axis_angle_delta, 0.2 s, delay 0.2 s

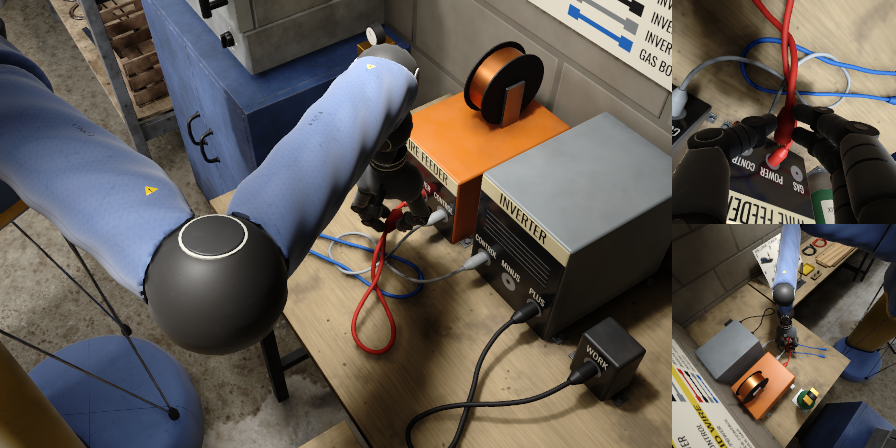R 454 -673 113, 17 6 -98, -22 98 3, 15, tips 0 -19 177, 15 18 178, -15 20 179. Base. Camera -213 -1103 1011, 51 42 -75, 59 -81 -6

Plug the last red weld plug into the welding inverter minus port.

position: -2.8 -9.7 0.0; rotation: -0.06 -0.04 -1.00 15.4; gripper: 0.0; thumb: 0.0 1.8 -0.7; index: 0.0 -1.3 -0.5; middle: 0.0 -1.6 -0.5
base: 0.0 0.0 0.0
